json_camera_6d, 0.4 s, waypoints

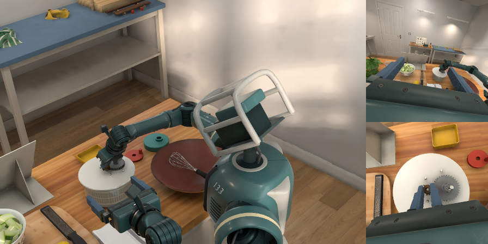R -304 163 1956, -36 55 76, 64 -44 63, 17. L -166 165 1184, -60 -35 72, 80 -32 51, 110. Base. Camera 1345, -5 -84 -55
{"right": {"position": [-0.304, 0.163, 1.956], "rotation": [-0.678, -0.710, 0.191, 0.641, -0.443, 0.627], "gripper": 0.017}, "left": {"position": [-0.166, 0.165, 1.184], "rotation": [-0.053, -0.878, -0.475, 0.796, -0.324, 0.511], "gripper": 0.110}, "base": [0.000, 0.000, 0.000]}

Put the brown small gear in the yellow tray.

{"right": {"position": [-0.315, 0.109, 1.955], "rotation": [-0.690, -0.703, 0.172, 0.620, -0.452, 0.641], "gripper": 0.000}, "left": {"position": [-0.166, 0.165, 1.184], "rotation": [-0.052, -0.878, -0.475, 0.796, -0.324, 0.512], "gripper": 0.110}, "base": [0.000, 0.000, 0.000]}
